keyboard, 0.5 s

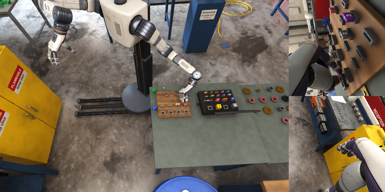R -471 639 633, 0 100 0, -67 0 -74, 96, tips 15 -12 123, 21 106 124, 4 106 125, -13 107 122, -28 104 102. L 269 1096 578, 8 64 -76, 99 1 11, 0, tips 14 -37 125, 16 -53 126, 6 -45 65, -10 -42 58, -22 -41 52. Base. Camera 2019, -3 86 50, 100 4 0

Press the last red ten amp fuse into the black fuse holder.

L> r9
